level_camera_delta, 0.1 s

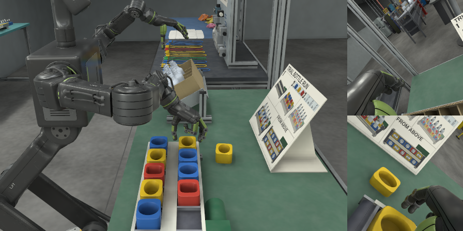R 37 537 1072, -2 100 1, 100 2 -3, 68, tips 15 5 124, 24 89 125, 7 88 125, -10 40 64, -21 39 59. L -1 318 1594, 30 95 10, -90 31 -30, 96, tips 15 12 123, 21 -106 124, 4 -106 125, -13 -107 122, -28 -104 102. Base. Camera 654, -1 39 92, 100 2 0

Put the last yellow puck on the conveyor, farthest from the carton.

R509484474499506499501t500500500i500500500m500501500r500500501l501500500 L500500500500500500500 B500500500
